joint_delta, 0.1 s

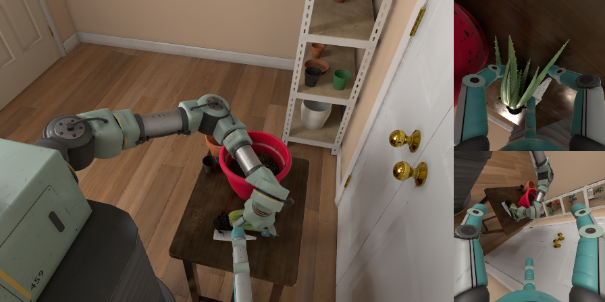R joints 129 31 -123 84 -20 77 136, 477 -21 1113, -24 82 -52, 75 49 43, 142, tips 0 -82 147, 71 41 147, -71 41 147. L joints 70 50 -87 98 -143 115 -15, 450 340 680, -16 19 -97, 88 -42 -23, 73, tips 0 43 146, 38 -23 147, -42 -20 146. Torso joints 230. Camera 503 -182 1564, -17 66 -73, 97 25 0

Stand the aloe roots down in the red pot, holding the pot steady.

R500499500499500500500500 L500500499499499500499475t500474492i466521479m530510492
